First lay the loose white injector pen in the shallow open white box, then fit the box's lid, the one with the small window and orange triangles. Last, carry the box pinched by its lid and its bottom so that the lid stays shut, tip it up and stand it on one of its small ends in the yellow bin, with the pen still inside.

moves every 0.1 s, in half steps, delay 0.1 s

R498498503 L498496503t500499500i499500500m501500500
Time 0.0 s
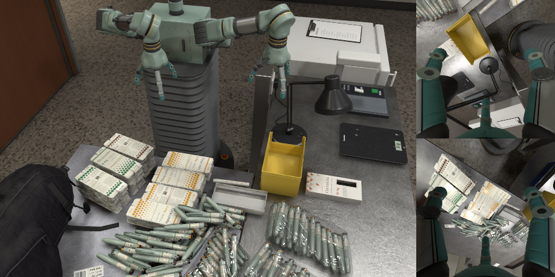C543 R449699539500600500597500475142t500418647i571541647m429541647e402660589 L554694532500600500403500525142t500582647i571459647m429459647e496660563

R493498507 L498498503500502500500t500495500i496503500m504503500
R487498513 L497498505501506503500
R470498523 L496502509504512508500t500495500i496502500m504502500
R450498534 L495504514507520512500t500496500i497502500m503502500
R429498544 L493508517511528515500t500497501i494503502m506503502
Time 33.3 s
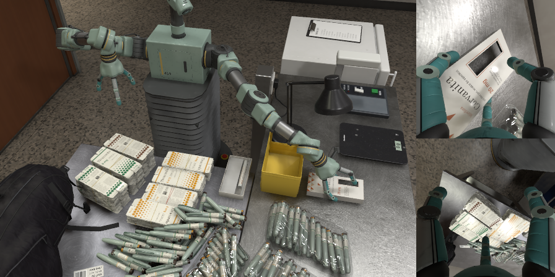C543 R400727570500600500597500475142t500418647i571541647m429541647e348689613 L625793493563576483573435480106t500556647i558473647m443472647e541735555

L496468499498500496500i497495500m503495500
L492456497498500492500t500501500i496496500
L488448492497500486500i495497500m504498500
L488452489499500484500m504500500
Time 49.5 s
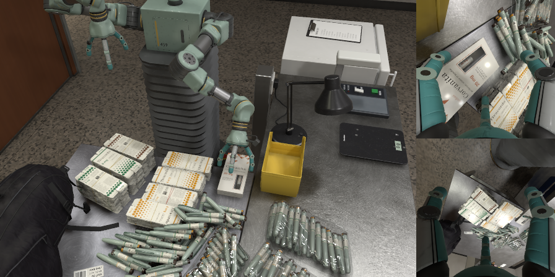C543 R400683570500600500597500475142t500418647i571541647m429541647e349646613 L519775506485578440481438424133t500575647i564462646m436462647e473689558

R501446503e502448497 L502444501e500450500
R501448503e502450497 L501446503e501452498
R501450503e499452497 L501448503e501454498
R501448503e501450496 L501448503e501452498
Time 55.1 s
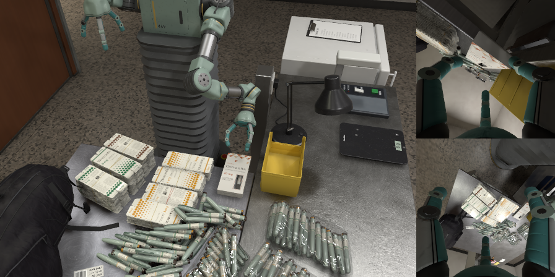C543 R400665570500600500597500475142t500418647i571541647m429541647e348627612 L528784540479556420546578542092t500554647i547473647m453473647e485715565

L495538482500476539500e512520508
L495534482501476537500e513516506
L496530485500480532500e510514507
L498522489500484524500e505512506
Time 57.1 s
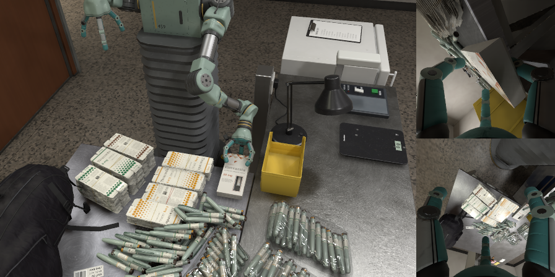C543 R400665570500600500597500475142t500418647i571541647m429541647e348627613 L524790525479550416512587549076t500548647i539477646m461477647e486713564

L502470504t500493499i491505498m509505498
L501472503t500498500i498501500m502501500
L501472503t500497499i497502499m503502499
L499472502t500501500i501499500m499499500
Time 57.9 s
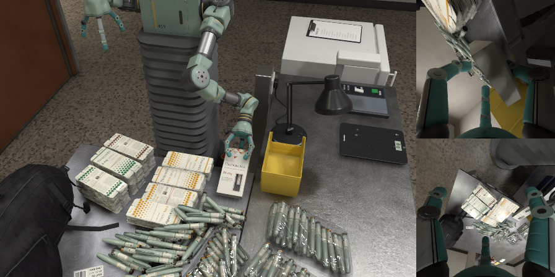C543 R400665570500600500597500475142t500418647i571541647m429541647e348627613 L524781524479550416512587549062t500543646i532481646m468481646e483709563

L501474496t500498499i498501499m502501499
L499472494t500501500i502499500m498499500
L499472494t500498500i498501500m502501500
L497474493t500501500i502499501m498499501
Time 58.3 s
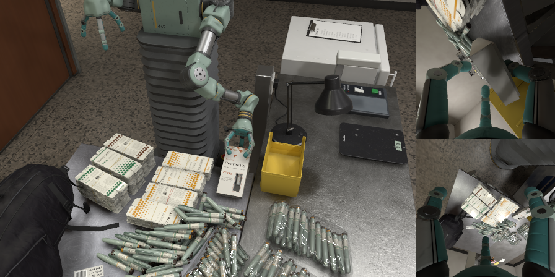C543 R400665570500600500597500475142t500418647i571541647m429541647e348627613 L524777523479550416512587549062t500543646i532481645m468481645e482706562

L498478496t500497500i498501500m502501500
L498482499t500500499i502499500m498499500
Lt500497499i498501499m502501499
L502494504i498502499m502502499
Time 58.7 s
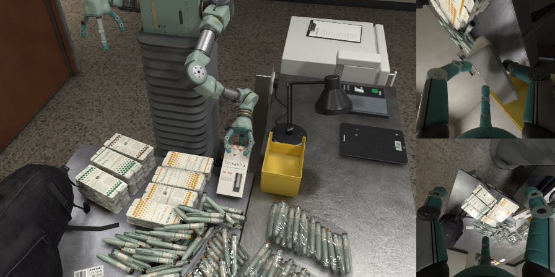C543 R400665570500600500597500475142t500418647i571541647m429541647e348627613 L523774522479550416512587549062t500543646i532481645m468481646e480704561

L503496507t500487498i488507497m512507497
hold
Lt500488499i490506498m510506498
Lt500491499i492504499m508504499
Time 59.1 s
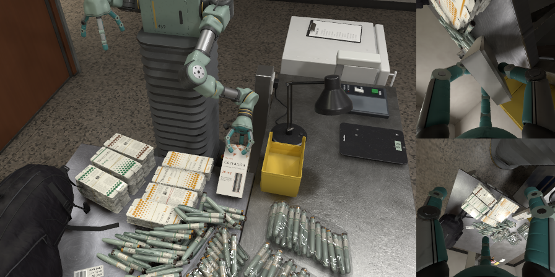C543 R400665570500600500597500475142t500418647i571541647m429541647e348627613 L523773523478550416512587548039t500532644i522487643m478487643e480704561

Lt500491499i493504499m507504499
Lt500490498i494505498m507505498
Lt500490498i494506498m506506498
Lt500489497i494506498
Lm506506498
Li494507498
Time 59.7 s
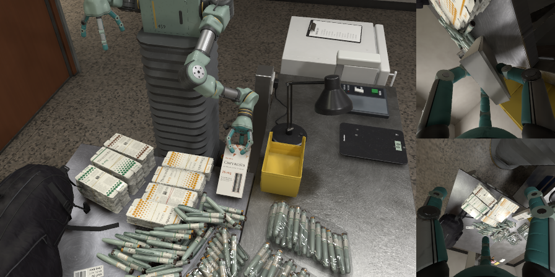C543 R400665570500600500597500475142t500418647i571541647m429541647e348627613 L523773523478550416512587548034t500530646i518488644m481488644e480704561

Lm505507497
Li495507497
Lm505507497
hold
hold
Li496507497
Lm504507497
Li496508497
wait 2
Lm504507498
hold
Lm503507498
hold
Li497507497
Lt500489497i494505497m507505497
hold
Lm506505497
hold
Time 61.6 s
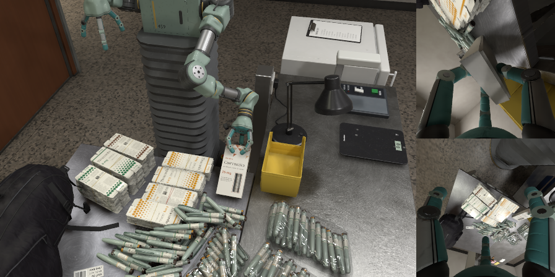C543 R400665570500600500597500475142t500418647i571541647m429541647e348627613 L523773523479550416512587549033t500530646i518488644m482488644e480704561

Lm505506497
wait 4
Lm505507497
Li495507497
hold
hold
hold
L501490503503500499500m504507497
L501482503506500499500
L498464499511500498500
L498448496518502495500
L500428493525502493500
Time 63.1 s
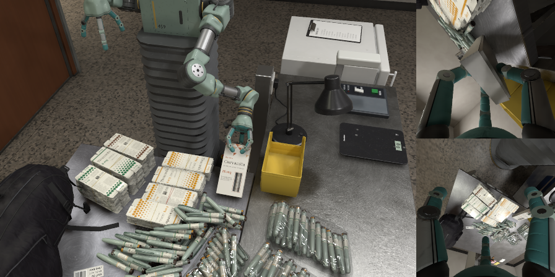C543 R400665570500600500597500475142t500418647i571541647m429541647e348627613 L523770523479554419513584552033t500530646i518488644m482488644e478698560

L502414489532500493500
L503400488537500492500
Re503502495 L507392486540500491500e479356495
L512386486541500489500
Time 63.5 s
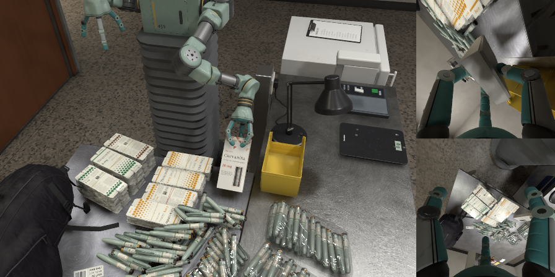C543 R400665570500600500597500475142t500418647i571541647m429541647e348627613 L523758521481568429517574565033t500530646i518488644m482488644e475682558

L515384486543500491500
L516384484543500491500
L517384482544500489500t500489496
L524390483544500489500
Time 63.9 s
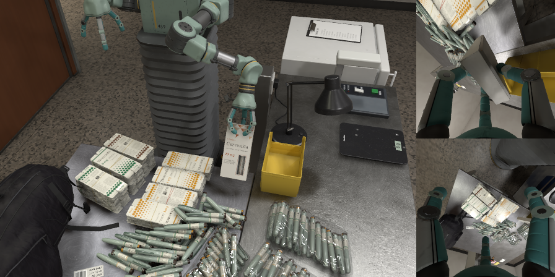C543 R400665570500600500597500475142t500418647i571541647m429541647e348627612 L525740519485584448521554582033t500530646i518488644m482488644e472659559

L537400482544500489500
L560418480541500489500i496507497m504507497
L580438479541500489500
L601456477540500488500e600496467
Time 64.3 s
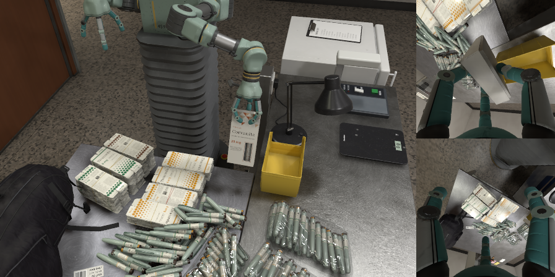C543 R400665570500600500597500475142t500418647i571541647m429541647e348627612 L531723516492596472524529593033t500530646i518488644m482488644e475646561

L613472476537500489500e617510464
L619486475531500490500e626524465
L615496477523500491500e625534469
L601506480515500493500
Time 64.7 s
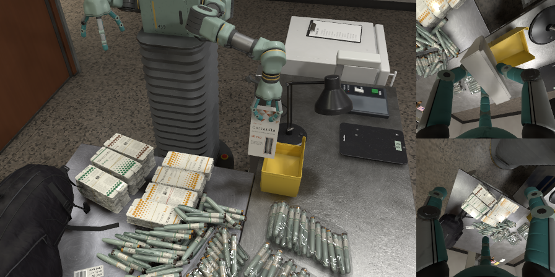C543 R400665570500600500597500475142t500418647i571541647m429541647e348628613 L552717511499600497525504597033t500530646i518488644m482488644e500647554

L582512483508500496500
L558512489
L536506493
Li496507498
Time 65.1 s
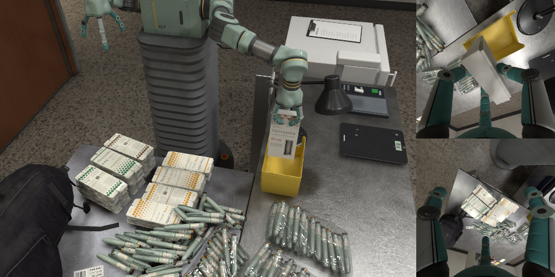C543 R400665570500600500597500475142t500418647i571541647m429541647e348628613 L566719508501600502525498597033t500530646i518488644m482488644e511652552

L504498501m503507498
hold
Lt500488496i496508497
hold
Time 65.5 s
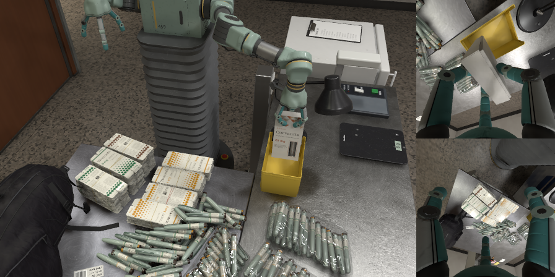C543 R400665570500600500597500475142t500418647i571541647m429541647e348628613 L568720507501600502525498597033t500530646i518488644m482488644e514653552

hold
Lt500489496
L497494505
hold
Lt500488496
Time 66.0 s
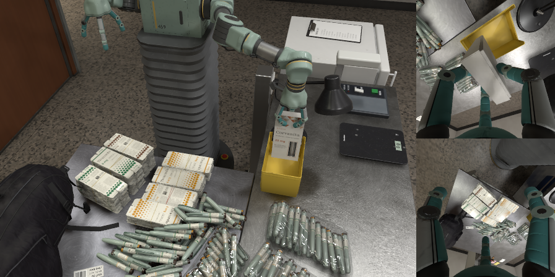C543 R400665570500600500597500475142t500418647i571541647m429541647e348628613 L568720507501600502525498597033t500530646i518488644m482488644e514653552

hold
hold
L498496503
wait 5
Li497508498
hold
hold
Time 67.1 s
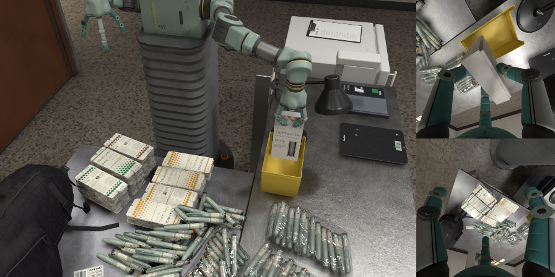C543 R400665570500600500597500475142t500418647i571541647m429541647e348628613 L568720507501600502525498597033t500530646i518488644m482488644e514653552

Lt500489497i494505497m506505497
hold
hold
hold
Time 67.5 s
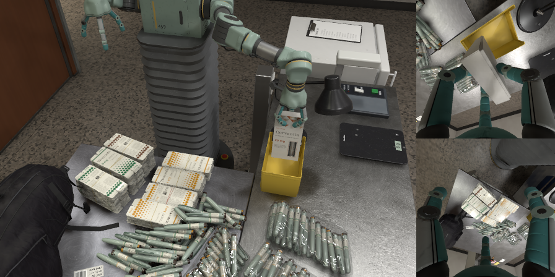C543 R400665570500600500597500475142t500418647i571541647m429541647e348628613 L568720507501600502525498597033t500530646i518487644m482487644e514653552

Lt500490496
hold
hold
hold
hold
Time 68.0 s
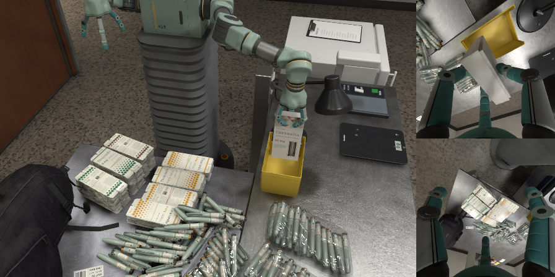C543 R400665570500600500597500475142t500418647i571541647m429541647e348628613 L568720507501600502525498597033t500529646i518487644m482487644e514653552

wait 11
L498504503t500490497
L498516503501498498500
L496540502
L496562502504498498500
L496582502
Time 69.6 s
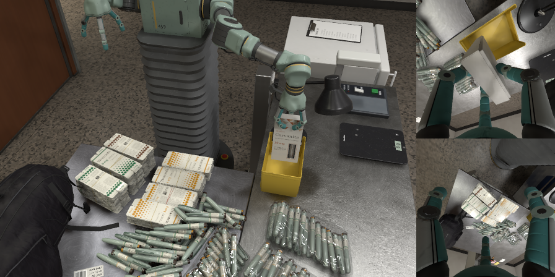C543 R400665570500600500597500475142t500418647i571541647m429541647e348628613 L568726507502600503524497597033t500530646i518487644m482487644e513657551

L499594502e506566495
L501596503
L499590504
L499578504
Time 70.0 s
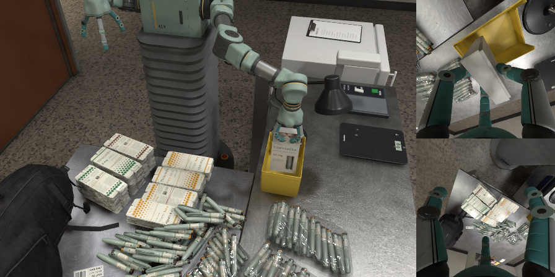C543 R400665570500600500597500475142t500418647i571541647m429541647e348627612 L568743507502600504524496597033t500530646i518487644m482487644e514668550

L499562504
L498540503
L498524503
hold
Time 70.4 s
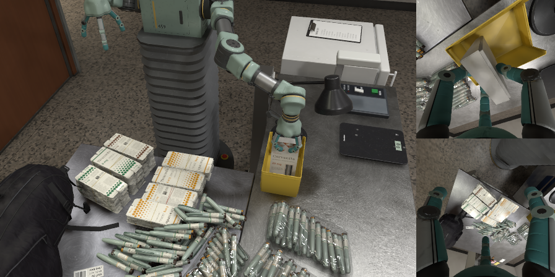C543 R400665570500600500597500475142t500418647i571541647m429541647e348627612 L568752507502600504524496597033t500530646i518487644m482487644e515675550

hold
L499496504
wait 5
L498496503
L498500503
L498502503
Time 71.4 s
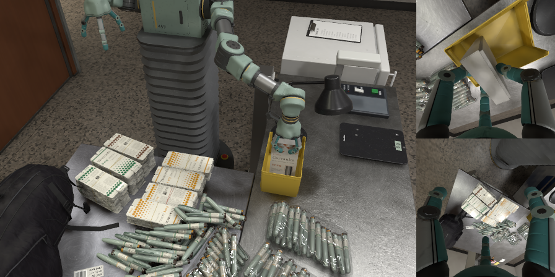C543 R400665570500600500597500475142t500418647i571541647m429541647e348627612 L568753507502600504524496597033t500530646i518487644m482487644e515676550

L498506503
L499506504
L499508504
L499506504
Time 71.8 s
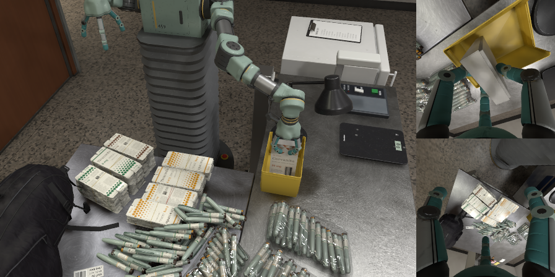C543 R400665570500600500597500475142t500418647i571541647m429541647e348627612 L568755507502600504524496597033t500530646i518487644m482487644e515677550

L498496503m505506497
hold
hold
hold
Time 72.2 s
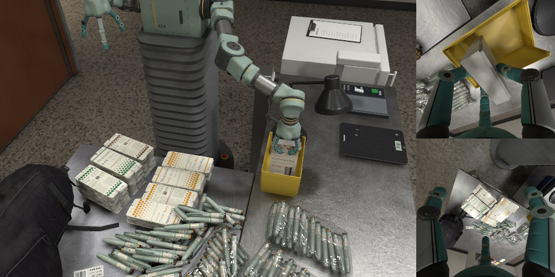C543 R400665570500600500597500475142t500418647i571541647m429541647e348627612 L568755507502600504524496597032t500530646i517487644m483487644e515677550

hold
Li496507497
hold
hold
hold
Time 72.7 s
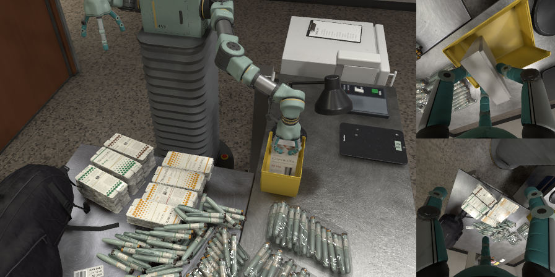C543 R400665570500600500597500475142t500418647i571541647m429541647e348627612 L568755507502600504524496597032t500530646i517487644m483487644e515677550

Li496507498
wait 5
L498496503t500492497i497505498m503505498
L498494503t500497499i499502499m501502499
Lt500501500i501500500m499500500
Lt500502500i502499500m498499500
Lt500503500i503498500m497498500
Lt500503500i504498500m496498500
Lt500505500i508496502m492496502
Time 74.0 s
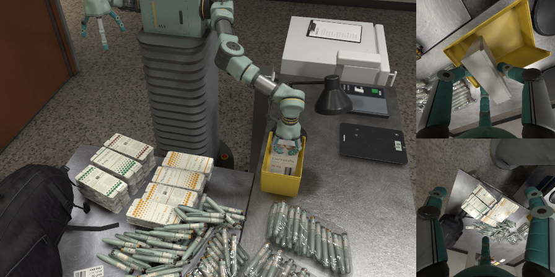C543 R400665570500600500597500475142t500418647i571541647m429541647e348627612 L568755507502600504524496597037t500533647i519486644m481486644e515677550

Lt500502500i509497502m491497502
Li508498502m492498502
Li505499501m495499501
hold
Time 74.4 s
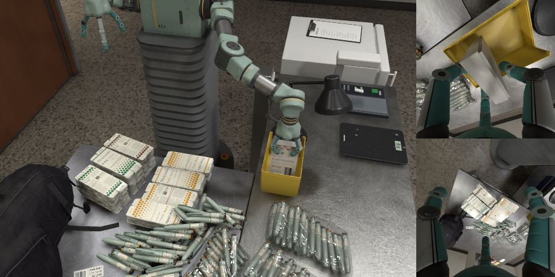C543 R400665570500600500597500475142t500418647i571541647m429541647e348627612 L568755507502600504524496597051t500536647i528483646m472483646e515677550

hold
L499490504t500508500i508496500m492495500
L499482504t500510500i510494500m490494500
L498468503i509495500m491495500
L498456503
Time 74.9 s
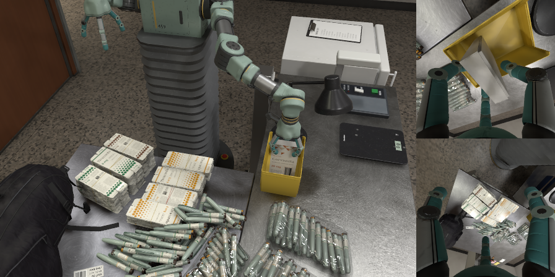C543 R400665570500600500597500475142t500418647i571541647m429541647e348627612 L568753507502600504524496597069t500543647i536479646m464479646e515675550

L498446503
L499440504
L493438507
L485438511
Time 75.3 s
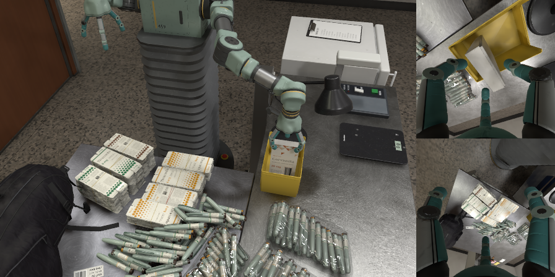C543 R400665570500600500597500475142t500418647i571541647m429541647e348627612 L568745507502600504524496597075t500546647i539477646m461477646e513669550

L463442518
L441448525500502500500
L421452533e413454511
L411454538
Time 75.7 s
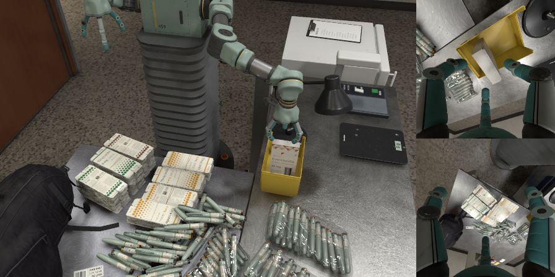C543 R400665570500600500597500475142t500418647i571541647m429541647e348627612 L561735510502600503524496597075t500546647i539477646m461477646e503661551

L410456540500500500500
L416460537
L436470529
L456478521
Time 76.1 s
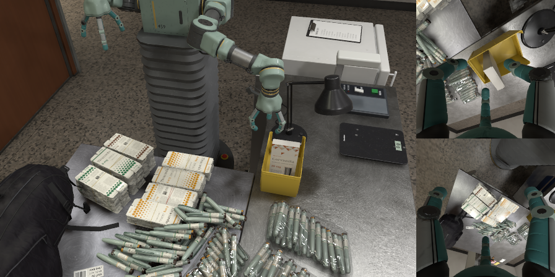C543 R400665570500600500597500475142t500418647i571541647m429541647e348627612 L546728516502600503524497597075t500546647i539477646m461477646e487654555

L479488513
L493494507
hold
hold
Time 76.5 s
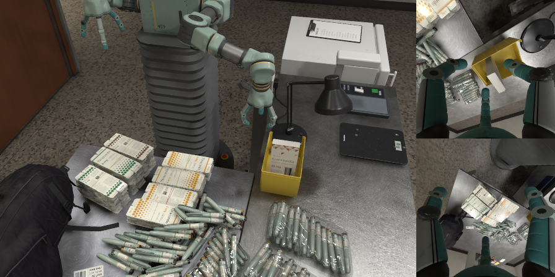C543 R400665570500600500597500475142t500418647i571541647m429541647e348627612 L542726518502600503524496597075t500546647i539477646m461477646e484653556

hold
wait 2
L502498501
hold
hold
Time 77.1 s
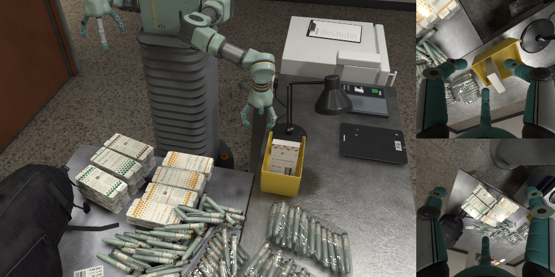C543 R400665570500600500597500475142t500418647i571541647m429541647e348627613 L542727518502600503524496597075t500546647i539477646m461477646e484654555

hold
hold
hold
hold
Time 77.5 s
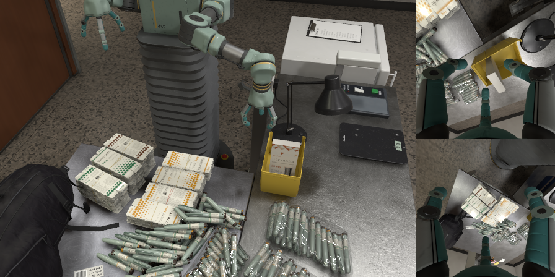C543 R400665570500600500597500475142t500418647i571541647m429541647e348627613 L542727518502600503524496597075t500546647i539477646m461477646e484654555

hold
hold
hold
hold
